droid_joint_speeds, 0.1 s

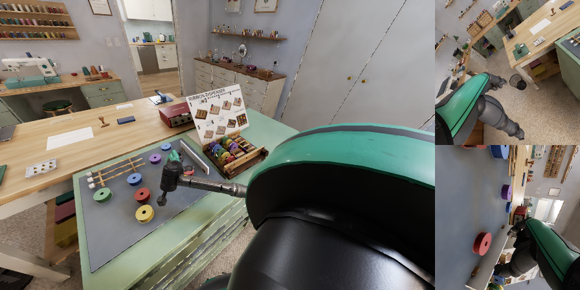R joints 13 34 -31 113 -25 -85 10, 497 -317 78, 8 -79 -60, 99 11 -1, 46, tips 15 5 125, 15 88 125, 6 44 74, -10 40 66, -21 39 60. L joints -14 86 62 107 90 -98 14, 396 451 455, 0 0 -100, -100 0 0, 96, tips 15 12 123, 21 -106 124, 4 -106 125, -13 -107 122, -28 -104 102. Torso joints 343. Base. Head -48 37. Camera 102 -64 563, 50 -59 -63, -74 -67 4

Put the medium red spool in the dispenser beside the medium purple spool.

[-0.04, -0.02, -0.03, -0.13, -0.06, 0.11, 0.09, 0.52, 0.000, 0.000, 0.000, 0.000, 0.000, 0.000, 0.000, 0.000, 0.000, 0.000, 0.000, 0.000, 0.000, 0.000, 0.000, 0.00, 0.00, 0.00, 0.00, 0.00, 0.00, 0.00, 0.00, 0.000, 0.000, 0.000, 0.000, 0.000, 0.000, 0.000, 0.000, 0.000, 0.000, 0.000, 0.000, 0.000, 0.000, 0.000, 0.000, 0.000, 0.000, 0.00, 0.00, 0.00]
